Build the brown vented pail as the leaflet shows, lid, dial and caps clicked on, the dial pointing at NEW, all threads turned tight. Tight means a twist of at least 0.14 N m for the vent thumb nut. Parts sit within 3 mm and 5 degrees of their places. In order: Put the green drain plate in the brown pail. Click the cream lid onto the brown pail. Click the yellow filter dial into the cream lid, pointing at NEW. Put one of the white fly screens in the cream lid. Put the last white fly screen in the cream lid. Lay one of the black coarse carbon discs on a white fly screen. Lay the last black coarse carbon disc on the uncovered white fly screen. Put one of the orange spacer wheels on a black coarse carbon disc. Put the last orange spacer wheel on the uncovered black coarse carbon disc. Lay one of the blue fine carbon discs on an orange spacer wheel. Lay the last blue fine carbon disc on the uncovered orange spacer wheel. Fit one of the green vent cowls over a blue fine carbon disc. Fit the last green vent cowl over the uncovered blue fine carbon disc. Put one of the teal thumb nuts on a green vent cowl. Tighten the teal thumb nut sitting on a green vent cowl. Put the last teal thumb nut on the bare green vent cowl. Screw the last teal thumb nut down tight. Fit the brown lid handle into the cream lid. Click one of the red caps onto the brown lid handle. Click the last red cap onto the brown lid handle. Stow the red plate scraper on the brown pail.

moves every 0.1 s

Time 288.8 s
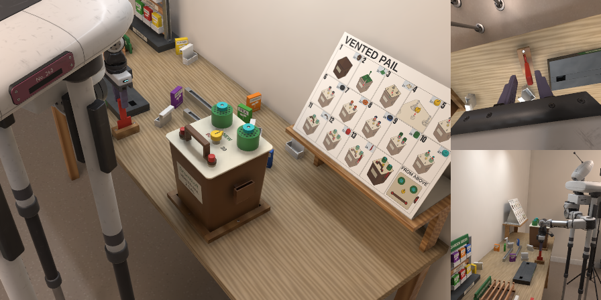C541 R414747590500600500439500580037e337678546

hold
hold
hold
hold
hold
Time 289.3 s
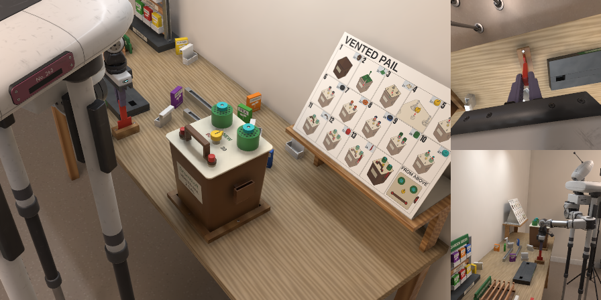C541 R414747590500600501439500580011e337678546

hold
hold
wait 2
R500489500
R500476500
R501461500
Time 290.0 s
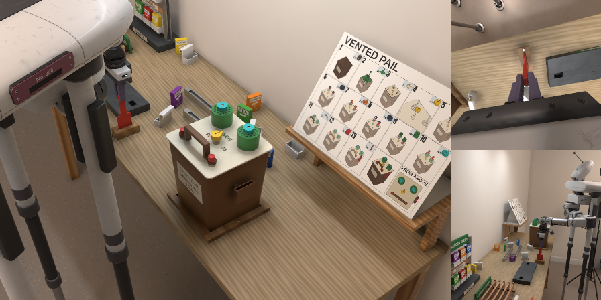C541 R414741590500600501439500580011e337675546

R503451498e501478501
R512448493
R523451487
R535458481
R543462476
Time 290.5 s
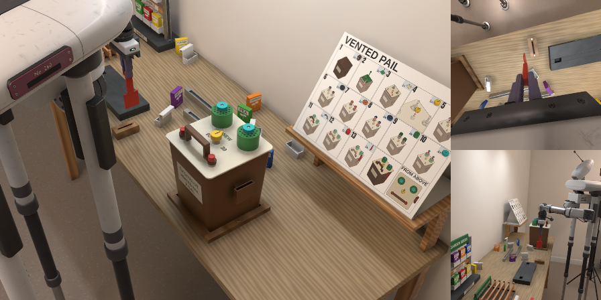C541 R426715584500600501439499579011e341662551

R546465471499501500500
R546466470
R545466469499500500500
R544466468
R543466467
